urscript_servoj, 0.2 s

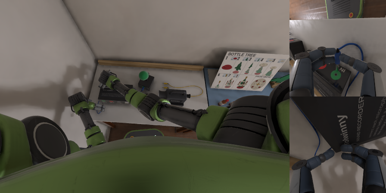R joints -47 33 49 -27 -50 -88, 547 281 74, 4 50 -86, -92 35 16, 14, tips 0 -16 129, 12 14 129, -12 15 131. L joints 27 -12 104 -4 -87 -128, 350 295 34, -7 -54 -84, 18 82 -55, 7, tips 0 12 127, 12 -12 131, -12 -12 131. Torso joints 695. Base. Camera 88 -3 895, 37 -3 -93, -9 -100 0
servoj([-0.8139, 0.5746, 0.8581, -0.4704, -0.8722, -1.5367]) # right
rq_move(227) # right
set_thumb([0.000, -0.016, 0.129]) # right
set_index([0.012, 0.014, 0.129]) # right
set_middle([-0.012, 0.015, 0.131]) # right
servoj([0.4650, -0.2035, 1.8183, -0.0707, -1.5111, -2.2265]) # left
rq_move(241) # left
set_thumb([0.000, 0.012, 0.127]) # left
set_index([0.012, -0.012, 0.131]) # left
set_middle([-0.012, -0.012, 0.131]) # left
set_torso([0.695])
set_base([0.000, 0.000, 0.0000])

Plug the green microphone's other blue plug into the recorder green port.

servoj([-0.8134, 0.5893, 0.8137, -0.4820, -0.8473, -1.5196]) # right
set_thumb([0.000, -0.016, 0.130]) # right
set_index([0.012, 0.015, 0.131]) # right
servoj([0.4534, -0.1934, 1.8099, -0.0659, -1.5075, -2.2231]) # left
rq_move(255) # left
set_thumb([0.000, 0.005, 0.124]) # left
set_index([0.012, -0.004, 0.127]) # left
set_middle([-0.012, -0.005, 0.127]) # left
set_base([0.000, 0.000, 0.0001])
